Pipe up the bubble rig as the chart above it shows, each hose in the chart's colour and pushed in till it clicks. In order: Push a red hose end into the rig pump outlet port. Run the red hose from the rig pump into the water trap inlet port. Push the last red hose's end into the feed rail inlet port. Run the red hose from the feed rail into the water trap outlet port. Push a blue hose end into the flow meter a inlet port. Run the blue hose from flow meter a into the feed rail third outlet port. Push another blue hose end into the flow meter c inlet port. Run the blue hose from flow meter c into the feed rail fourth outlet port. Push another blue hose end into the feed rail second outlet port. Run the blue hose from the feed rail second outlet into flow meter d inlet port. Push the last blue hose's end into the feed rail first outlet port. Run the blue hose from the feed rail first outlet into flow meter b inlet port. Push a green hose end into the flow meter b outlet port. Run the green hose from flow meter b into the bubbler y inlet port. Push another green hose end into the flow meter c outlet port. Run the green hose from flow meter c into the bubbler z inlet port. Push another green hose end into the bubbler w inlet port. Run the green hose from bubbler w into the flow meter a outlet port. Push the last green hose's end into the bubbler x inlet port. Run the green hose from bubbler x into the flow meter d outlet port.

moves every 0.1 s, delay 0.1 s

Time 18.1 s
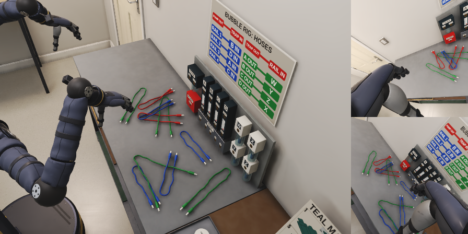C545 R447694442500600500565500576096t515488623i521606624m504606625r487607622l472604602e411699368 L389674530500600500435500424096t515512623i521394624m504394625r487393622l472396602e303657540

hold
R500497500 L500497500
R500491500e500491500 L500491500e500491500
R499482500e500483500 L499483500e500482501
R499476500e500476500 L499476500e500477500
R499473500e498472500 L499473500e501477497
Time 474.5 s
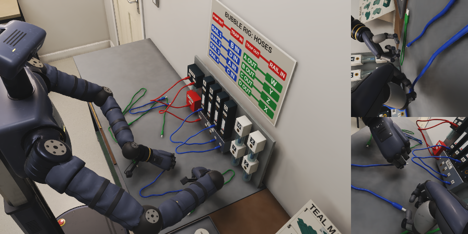C545 R522782425484599498487500599009t517530606i518563607m506544574r490540566l479539559e482712350 L498780454541568560417500556000t516464623i517444625m507455562r490457556l478459551e420731508

R496517500
R499511500t500499500i500500501
R499506500
R500502500
hold
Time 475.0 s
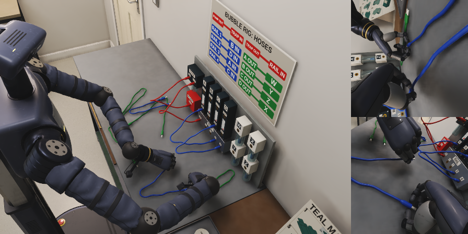C545 R520790424484599498487500599010t517530606i518564608m506544574r490540567l479539560e481715350 L498780454541568560417500556000t516464623i517444625m507455562r490457556l478459551e420731508

hold
hold
Rt500505500i500495500
hold
Ri500495500
Ri501495500
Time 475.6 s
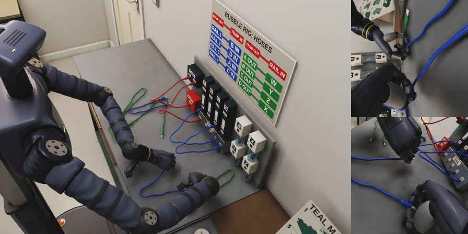C545 R520790424484599498487500599004t518534606i518560608m506544574r490540567l479539560e481715351 L498780454541568560417500556000t516464623i517444625m507455562r490457556l478459551e420731508

Rt500501500i501495500
Rt500498499i500499499r500500499
Rt500501498i500498498m500500498r500501498l500500498
Rt501504497i501496497m500500497r500500497l501500497
Rm500500497r500500497
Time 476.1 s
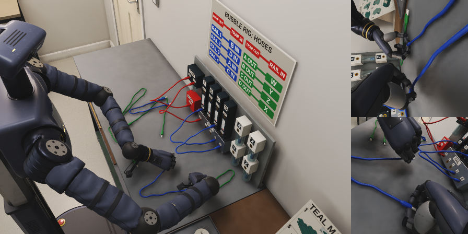C545 R520790424484599498487500599002t518533605i519557607m506544573r490540565l479539559e481715351 L498780454541568560417500556000t516464623i517444625m507455562r490457556l478459551e420731508

Rt501505498i501495498m500500497r500500497l501501497
Rm500500497r500500497
R500499501m500500497r500500497l500500498
Rt500505499i501495498m500500497r500500497l500500498
hold
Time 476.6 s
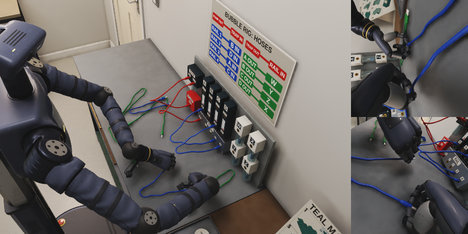C545 R520790424484599498487500599001t518535605i519557608m506544568r490540560l479540554e481715351 L498780454541568560417500556000t516464623i517444625m507455562r490457556l478459551e420731508

R500496500m500500497r500501497l500501498
R500490500
R500485500i500494497m500500497l500501498
R499482500r500501499
R499485500
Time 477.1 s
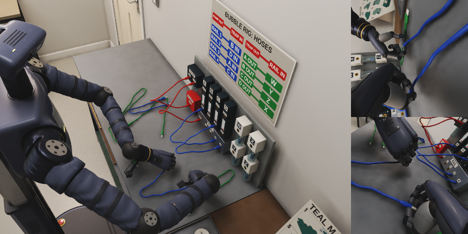C545 R520785424484599498487500599001t518535606i519557608m506544564r490541557l478541552e481714349 L498780454541568560417500556000t516464623i517444625m507455562r490457556l478459551e420731508

hold
Rm500501499r499501499
R500500500
hold
R502499502499500500500t501509495i502491495m500500501r500501500 L498496501500501499500
R505496507497500499500t502514492i503487492 L496490502500502499500
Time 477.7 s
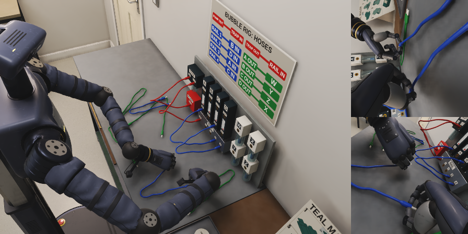C545 R520783424484599498487500599001t518535606i519556608m506545563r490542556l478541551e481712348 L498780454541568560417500556000t516464623i517444625m507455562r490457556l478459551e420731508

R510493514495501499500i503486492 L492483504499504499500
R515490520493501499500t502515492 L489474505498507498500
R518488525491501499500i503486492m500500499e516488535 L486467507498509498500e495485529
R520486528490501499500 L485463509498510498500e494481532
R521486527490501499500 L487463512498511498500e492478535
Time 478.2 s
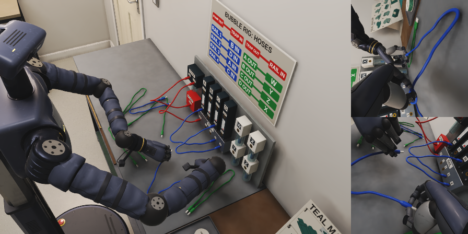C545 R527778433486598487489512599000t518536606i519556608m506545563r490543556l478541551e487709359 L493767456550568553425504566000t517464624i517444625m507455562r490457556l478459551e418727518

R519488525490501499500 L491465516497513497500e488476538
R515490520492501498500 L499470520496514497500
R510492514495501499500 L507478525496514497500
R506495507497500499500 L516488528496513498500
L524498530497512498500t502475489
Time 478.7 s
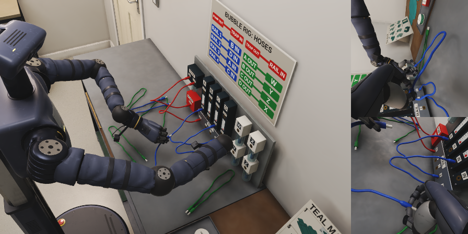C545 R535772444487595473491525596000t518536606i519556608m506545563r490543556l478541551e491704380 L493752466565568535443512581000t517464624i517444625m507455562r490457556l478459551e410714537

L529506530497511498500
L531513527497508499500
L532517523498505499500
L531521518499503499500
L531523516499502500500
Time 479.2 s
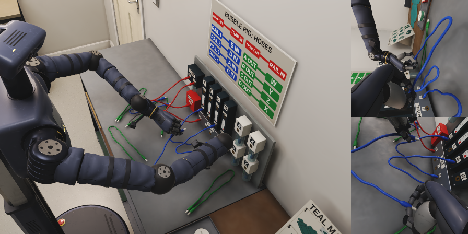C545 R535772444488595473490526596000t518536606i519556608m506545563r490543556l478541551e491703381 L509757480571567522456517588000t516464623i517444625m507455562r490457556l478459551e408706543

L530525515
L531525515
L530525514
L528524513t502474489
R500500500 L525522512
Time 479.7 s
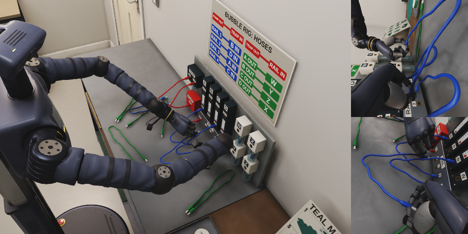C545 R535772444488595473490526596000t518536606i519556608m506545563r490543556l478541551e491703381 L525771488571567521457518589000t516464623i517444625m507455562r490457556l478459551e417709535

L519518509
L512514506
L506509504
hold
hold
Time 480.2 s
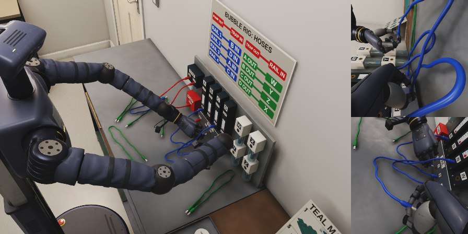C545 R536772444488595473490526596000t518536606i519556608m506545563r490543556l478541551e491703381 L533778492571567521457518589000t515463624i517444625m507455562r490457556l478459551e423711526

hold
hold
L504503500
L507505502
Ri503485490 L509503503
L508500504
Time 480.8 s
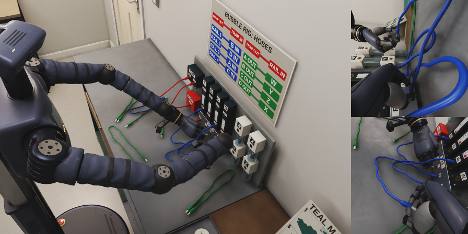C545 R535772444488595473490526596000t518536606i519556608m506545563r490543556l478541551e491703381 L534779492571567521457518589000t515463624i517444625m507455562r490457556l478459551e425712524

L506499502
L504500502
L503499502
L503499502
L503500501
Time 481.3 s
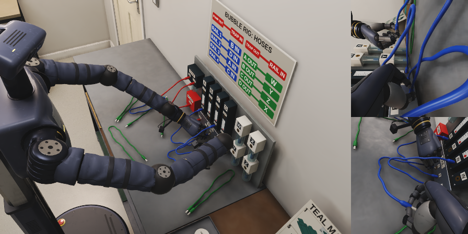C545 R535772444488595473490526596000t518536606i519556608m506545563r490543556l478541551e491703381 L537779494571567521457518589000t515463624i517444625m507455562r490457556l478459551e427711521

hold
L501500501
hold
hold
L501499502t503471487i506531484
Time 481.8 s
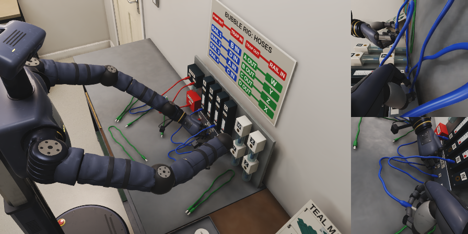C545 R535772444488595473490526596000t518536606i519556608m506545563r490543556l478541551e491703381 L538779494571567521457518589000t515463624i517444625m507455562r490457556l478459551e428711521

L502498503t504469485i507533482
L503498503t504468484i507534481
L504499504
L505500505
L505500506
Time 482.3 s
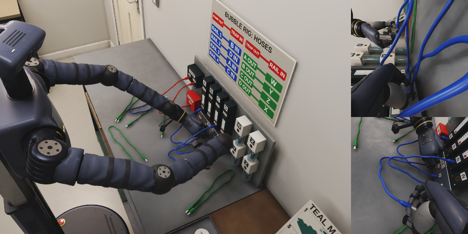C545 R535772444488595473490526596000t518536606i519556608m506545563r490543556l478541551e491703381 L538779494571567520458518589000t516463623i516444625m507455562r490457556l478459551e428710520

L506500507
L507500508
hold
L505500506501499500500
hold
